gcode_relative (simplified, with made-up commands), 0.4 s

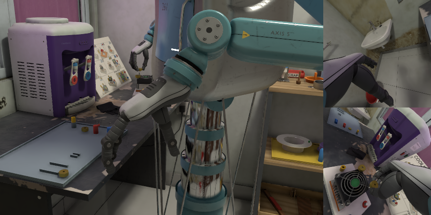R -48 -678 861, 0 0 -100, 100 -2 0, 18, tips 14 29 124, 25 61 126, 7 62 126. L 350 340 921, 0 0 -100, -100 0 0, 96, tips 15 12 123, 21 -106 124, 4 -106 125. Base. Camera 533 788 1163, -41 -86 -31, -90 43 2

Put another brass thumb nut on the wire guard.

T1 G91 G1 X0.3 Y-3.9 Z-0.4 A0.0 B0.0 C0.0 S2.3
